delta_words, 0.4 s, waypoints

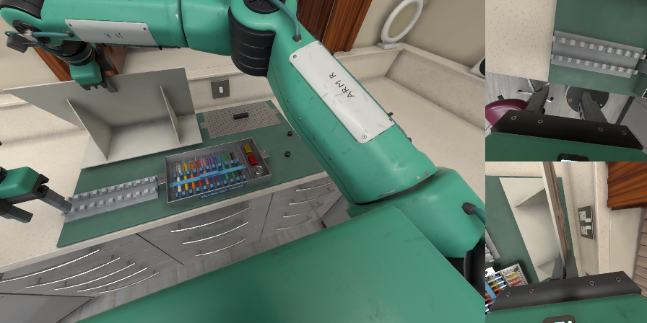R -371 247 476, -16 86 48, -27 -51 82, 3. L -445 377 161, 0 100 0, 95 0 31, 68. Base. Camera 510, 0 77 63, 100 0 0

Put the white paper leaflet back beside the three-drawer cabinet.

R left 2 down 9 tipaway 0 close 3 L right 1 B500500500
